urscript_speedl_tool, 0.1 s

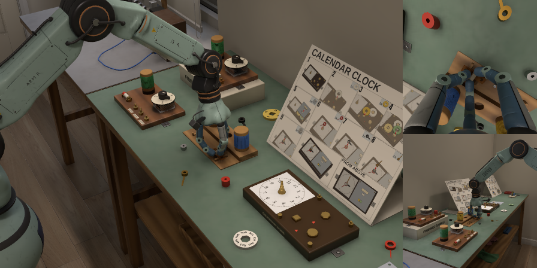R -11 950 1334, 11 98 -18, -48 21 85, 12, tips 0 -6 147, 16 9 147, -15 8 147. Camera 979, -3 56 83, 100 6 0

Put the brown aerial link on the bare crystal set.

speedl(in_tool([0.000, 0.000, 0.000, 0.00, 0.00, 0.00]), a=5)
rq_move(255)
set_thumb([0.000, 0.000, 0.000])
set_index([0.000, 0.000, 0.000])
set_middle([0.000, 0.000, 0.000])
